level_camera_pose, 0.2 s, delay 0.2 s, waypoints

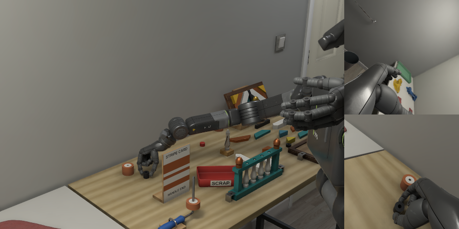R -106 919 1660, -14 93 -33, -92 0 39, 14, tips 15 25 124, 16 65 125, 6 44 74, -10 41 66, -21 39 60. L 244 316 892, -91 9 41, 39 -19 90, 96, tips 15 12 123, 21 -106 124, 4 -106 125, -13 -107 122, -28 -104 102. Base. Camera 942, 0 37 93, 100 0 0
R473730665486593467408500539014t500500500i500500500m500500500r500500500l500500500 L561579473409509541539481590096t500500500i500500500m500500500r500500500l500500500 B500500500

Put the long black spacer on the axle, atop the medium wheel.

R473730665486593467408500539008t500504500i500495500 L561579473409510541539482590096
